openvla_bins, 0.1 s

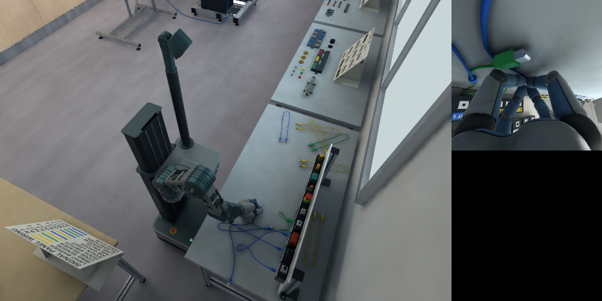R 169 321 1452, 62 16 77, 11 -99 12, 7, tips 0 -15 155, 10 0 154, 0 11 154, -11 0 154. Base. Camera 1385, -1 -59 -81

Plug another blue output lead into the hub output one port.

122 122 132 128 120 117 0 128 123 131 138 128 134 128 138 133 118 128 133 128 128 128
